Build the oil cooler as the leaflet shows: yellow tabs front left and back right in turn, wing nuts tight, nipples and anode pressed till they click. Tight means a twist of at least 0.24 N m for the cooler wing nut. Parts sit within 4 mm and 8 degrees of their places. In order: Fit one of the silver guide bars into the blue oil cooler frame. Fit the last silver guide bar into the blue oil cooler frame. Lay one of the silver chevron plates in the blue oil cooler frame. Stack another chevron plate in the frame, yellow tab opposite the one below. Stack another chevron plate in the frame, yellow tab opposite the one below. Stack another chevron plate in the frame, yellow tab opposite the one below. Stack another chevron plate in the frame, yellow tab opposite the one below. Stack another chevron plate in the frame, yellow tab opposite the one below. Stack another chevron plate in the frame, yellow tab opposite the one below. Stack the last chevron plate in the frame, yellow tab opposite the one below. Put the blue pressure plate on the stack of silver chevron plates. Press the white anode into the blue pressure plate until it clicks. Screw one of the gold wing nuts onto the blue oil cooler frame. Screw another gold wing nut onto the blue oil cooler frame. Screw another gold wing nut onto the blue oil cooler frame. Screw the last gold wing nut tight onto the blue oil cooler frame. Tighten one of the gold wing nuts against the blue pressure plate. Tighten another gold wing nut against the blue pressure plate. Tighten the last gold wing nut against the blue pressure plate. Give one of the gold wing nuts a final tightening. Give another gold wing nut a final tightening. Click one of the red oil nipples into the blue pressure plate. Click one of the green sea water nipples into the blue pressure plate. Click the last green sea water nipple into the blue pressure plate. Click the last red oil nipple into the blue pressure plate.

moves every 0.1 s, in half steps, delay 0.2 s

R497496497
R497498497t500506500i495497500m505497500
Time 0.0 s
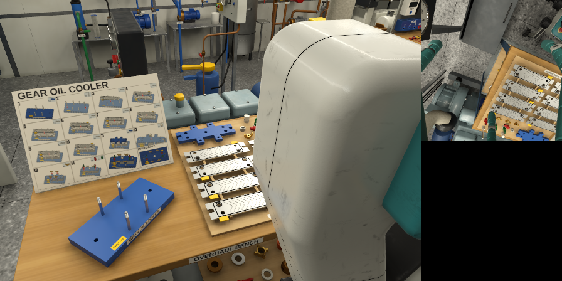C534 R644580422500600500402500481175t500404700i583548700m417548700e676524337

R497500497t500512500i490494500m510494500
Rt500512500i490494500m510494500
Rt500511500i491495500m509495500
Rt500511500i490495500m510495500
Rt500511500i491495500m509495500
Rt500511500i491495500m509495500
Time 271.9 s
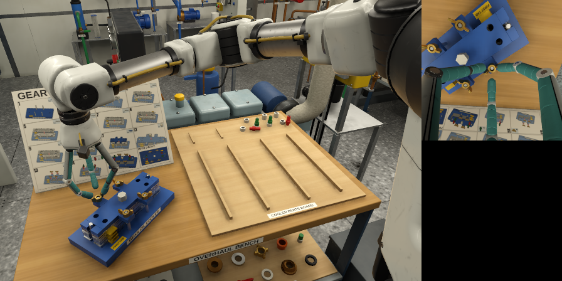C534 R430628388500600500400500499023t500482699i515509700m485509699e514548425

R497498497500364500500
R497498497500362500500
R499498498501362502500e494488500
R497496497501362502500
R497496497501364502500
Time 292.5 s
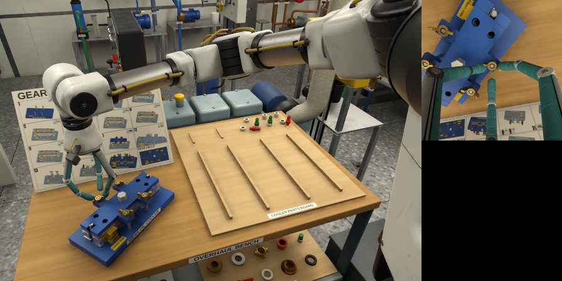C534 R430633391500600500408500540024t500483699i518509700m485509700e515555423

R500498494501526502500t500492502i471504492
R502498493498526501500i471504491
R500498494498526501500i470504491
R500498494500524500500
R500498494500520500500i469504491
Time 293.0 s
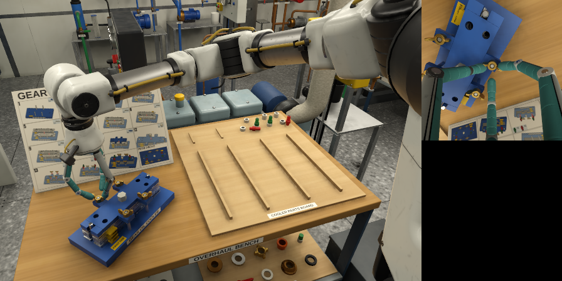C534 R430633391500600501416500554024t500483700i518509700m485509700e515555423

R499498493500516500500
R499498493500512503500i468504490
R499498493500512503500t500491501
R500498494500512503500i467504490
R499498493500512500500
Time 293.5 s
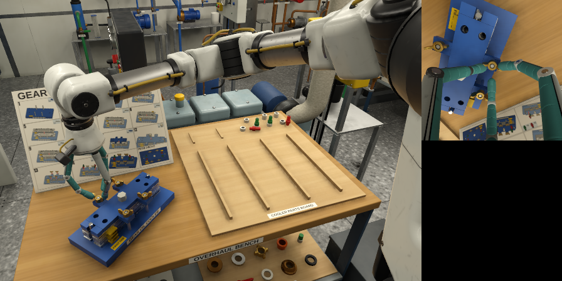C534 R430633391501600500423500564024t500483699i518509700m485509700e516555423

R499496493500510500500t500491502i466504489
R499496493500510500500
hold
R500496494500510500500t500490503i465504489
R498496494500510500500
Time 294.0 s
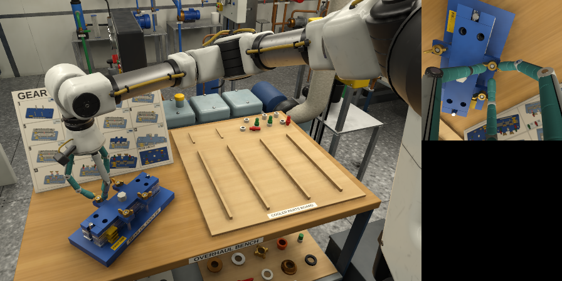C534 R430633391500600501427500569024t500483699i518509700m485509700e516556423

hold
R498498494498508501500i464504488
hold
Rt500490502i463505488
hold
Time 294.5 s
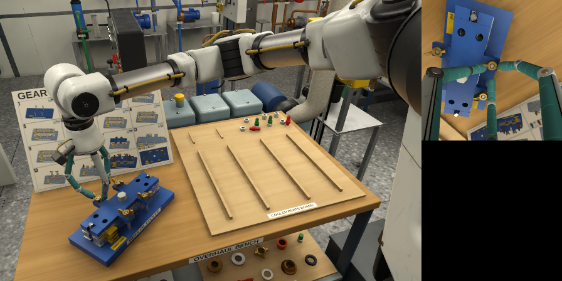C534 R431633391501600500430500571024t500483699i518509700m485509700e516556423

R499498493501504502500i462505487
hold
Rt500489502
Ri461504487
R499498496498512501500
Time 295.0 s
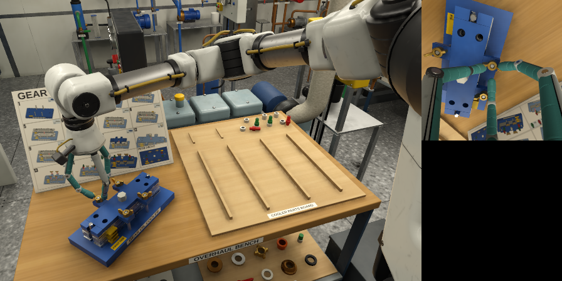C534 R431633391500600501430500572024t500483699i518509700m485509700e516556423

R500496494498520501500i461504486
R500496494500526500500
R500496494501526502500i460504486
R500496494501524502500t500488503
R500496494500522503500i459505486
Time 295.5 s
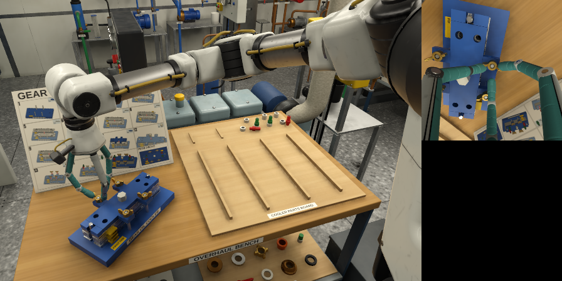C534 R431633391501600500437500578024t500483699i518509700m485509700e516556423

R500498494498522501500i458505485
R499498493498522501500
R499498493500522500500
R499498493500522500500i457505485
R498498494500518500500i457505484
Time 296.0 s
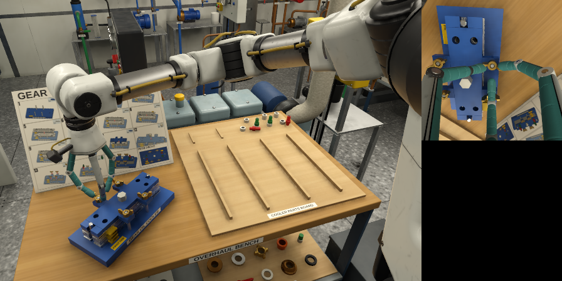C534 R431633390500600500447500585024t500483699i518509700m485509700e517557423

R498498494501514502500i456505484
R498498494500512503500t500487503
R500498497500500500500i455505483
Ri454505483
hold
